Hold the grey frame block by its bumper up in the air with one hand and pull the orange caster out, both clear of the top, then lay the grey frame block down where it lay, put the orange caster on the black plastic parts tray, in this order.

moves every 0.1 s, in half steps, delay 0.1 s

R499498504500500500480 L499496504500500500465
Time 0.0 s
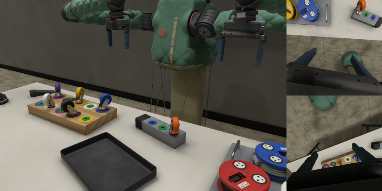C522 R471544521500600500574500433110e390504617 L580544428500600500426500567110e686510493

R504502491498506500500 L493500503498498500500
R510510471496518497500 L482506498498492500500
R518518453497528495500 L473514494496488499500e473486480
R521522441495534495500 L467518491494484501500
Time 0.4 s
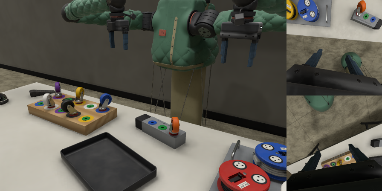C522 R472546517501600499568498427090e391505615 L577545428501600499423501564075e685509492

R523522437495536495500 L463520492494484501500
R524522435493536492500 L458520493494482501500
R524522435493538492500 L457522493494480501500
R524524435495538493500 L455522491493480503500
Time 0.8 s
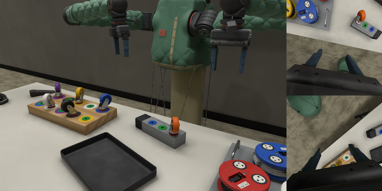C522 R477551503505600495546493412090e396508606 L569550425501600495416504554075e681507489

R524524435496538491500 L455522489493482503500
R524524434496538491500 L455524489491482502500e457490473
R524522435496538491500 L457524491491480502500e457494473
R524522434496538491500 L455524491493480503500
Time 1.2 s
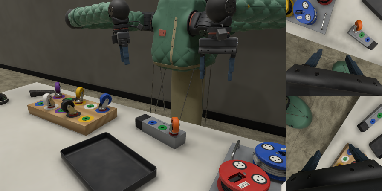C522 R482557488509599491519490402090e402512596 L560556422501599490409505541075e674504485

R524522435496536491500 L455522491493480503500
R524524435496536489500 L455524491493480503500
R524524434496538489500 L455522491493480503500
R524524434498538489500 L455524491493482503500
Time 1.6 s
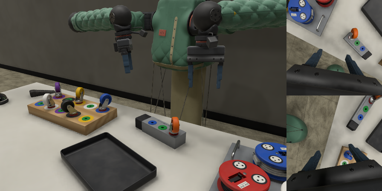C522 R487563474513598487492488401090e409517588 L550562419501599486404505527075e666502480

R524522434498536489500 L455522491491482504500
R524522434499538487500 L455524491491480504500
R524526435499538487500 L455522491493480505500e444488476
R523532439499536487500 L455522491493480505500e440490475
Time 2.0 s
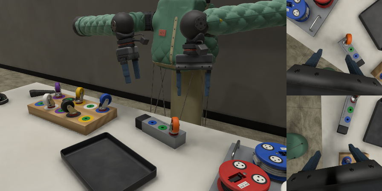C522 R492568459517597482464490407090e417521579 L541568417501598481401504513075e658500476

R520538445499536487500 L457520491493482505500e445492478
R517546450500536488500 L461520492493484503500
R515552458500536488500 L467516493493486503500
R513552466500534488500 L471514494495486503500
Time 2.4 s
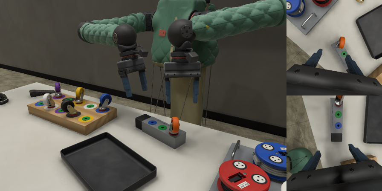C522 R496578447521595479440495420090e425528572 L532573414502597476400502500075e649498473

R511552476500526490500 L472512496497490504500
R508548481500518492500 L474510497497494504500
R502532488499510496500 L484506499
hold
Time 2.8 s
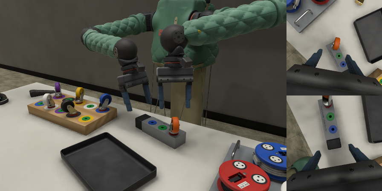C522 R498589441523594475427500432090e429536570 L526577412502597474400500493075e643498470

hold
R501494504
hold
L499496504
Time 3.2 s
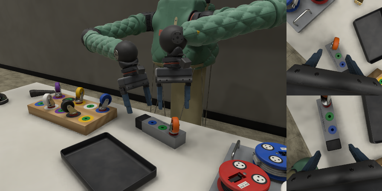C522 R498590441523594475427500432090e430537569 L526577412501597474400500493075e643498470

R501494504 L499494506
R501492506 L499492506
hold
hold
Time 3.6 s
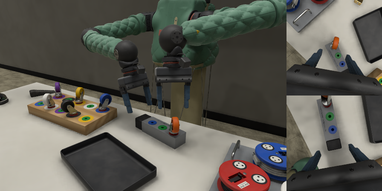C522 R498589441523594475427500432090e430537570 L526576413501597474400500494075e642498470

hold
R506518499 L500520498
R511540494500500500488 L501546494500500500477e474514488
R514554491 L502562490e472516488
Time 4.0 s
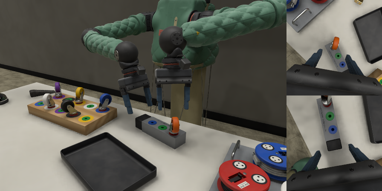C522 R499592441523594475427500432090e430537569 L526579412501597474400500493075e642498470

R510550490500502500500 L500558488
R509540494 L502548490
R507526495 L501532494
R507518497 L500522498
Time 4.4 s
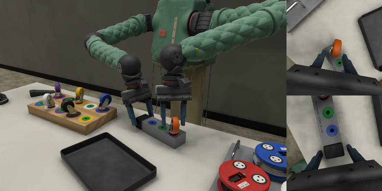C522 R501602438523594475426500432078e434543567 L526591409501597475400500493052e639501469

R504514499 L500514498
R502506500 L500506500
hold
hold
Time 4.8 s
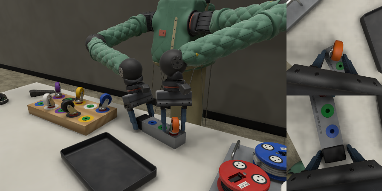C522 R502606438523594475426500432078e436545567 L526595409501597474400500494052e639503468

R499494504500500500460 L499496504500500500460
R499496504500500500460 L500496502500500500460
R500496502500500500460 L502496502498500500460
R500496502500500500460 L502496502498500500490
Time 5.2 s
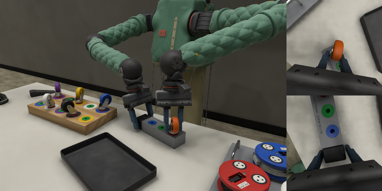C522 R502605438523594475426500432059e435545567 L526595409501597474400500494032e639503468

R502496502498500500490 L501496504500500500490
R502496502498500500490 L499496504500500498490
R502496502500500500490
hold
hold
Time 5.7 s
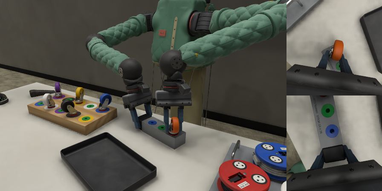C522 R502605438523594475426500432056e436545567 L526595409502596474400500493032e639503468

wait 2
R500484502 L499484504
R500470502 L499470504
R499448504 L499450504500500500500e490484500
R501434504 L501434506
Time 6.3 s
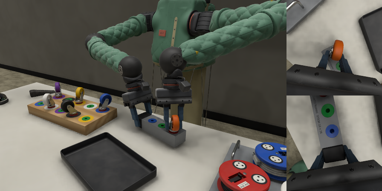C522 R502602437523594476426501432056e435544567 L526592408502597474400500494032e639503468

R501424504 L501422504
R499424504 L501424504
R500436502 L500436502
R500448500 L500448502
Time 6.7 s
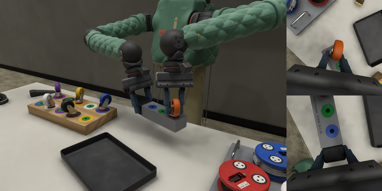C522 R502588438523594475426500432056e434536566 L526578409501597474400500494032e641498470

R500468502 L500466502e484490497
R500480502 L499480504
hold
hold
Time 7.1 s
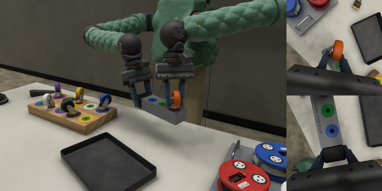C522 R502583438523594475427500432056e434533566 L526572409502597474400500493032e642496470

L501494504
hold
R501494504
hold
L499492504
L499488504498500500500
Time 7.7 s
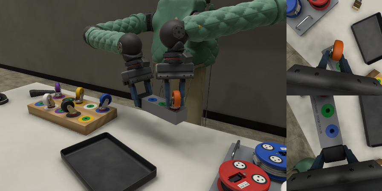C522 R502583438523594475426500432056e434533566 L526572409502597474400500493032e642496470

L499484504498500498500
L499482506498500498500
R499496504500500500500 L497482505
L497482504498500500500
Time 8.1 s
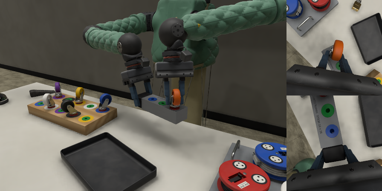C522 R502583438524594474426500432056e433533566 L526571409503596473400501493032e641495470

L499480504
L499480504498500500500
L499480504
L499480504
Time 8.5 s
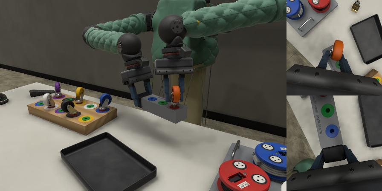C522 R502583438524594474426500432056e433533567 L526568409503596473400501493032e641495470

L501482504
L501484504
L501484504
L499482504
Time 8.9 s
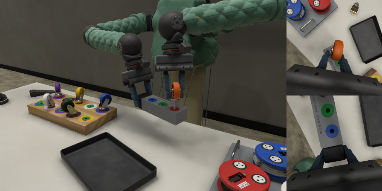C522 R502583438523594476426500432056e434533566 L526566409503596472400502493032e642494471

L499482504
L499484504
L500484502
L502484502e481496494
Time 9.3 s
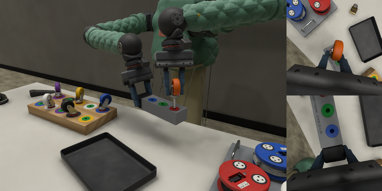C522 R502583438523594476426500432056e434533566 L526563409503596472400501493032e642494471

L501484504e484492497
hold
L499492504
hold
